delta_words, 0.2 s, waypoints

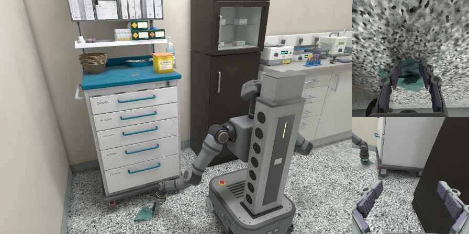R 507 946 1548, -99 7 9, 7 -26 96, 106. L -191 1276 1153, -35 93 -11, 31 0 -95, 41. Camera 1297, -1 41 91, 100 3 0

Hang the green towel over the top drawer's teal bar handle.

R right 0 tipaway 0 L down 5 near 1 tipleft 1 close 10
